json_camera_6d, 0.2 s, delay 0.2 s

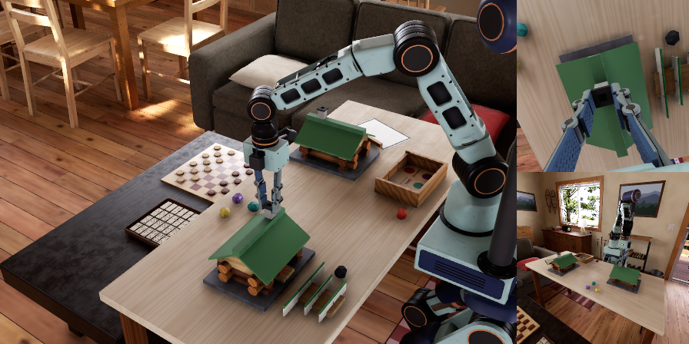R 28 77 1538, 6 83 56, 83 27 -49, 27. Base. Camera 1093, -3 -84 -55
{"arm": {"position": [0.028, 0.077, 1.538], "rotation": [0.558, -0.492, 0.668, 0.827, 0.271, -0.492], "gripper": 0.027}, "base": [0.000, 0.000, 0.000]}

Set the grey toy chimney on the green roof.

{"arm": {"position": [0.029, 0.082, 1.541], "rotation": [0.559, -0.478, 0.678, 0.828, 0.289, -0.480], "gripper": 0.041}, "base": [0.000, 0.000, 0.000]}
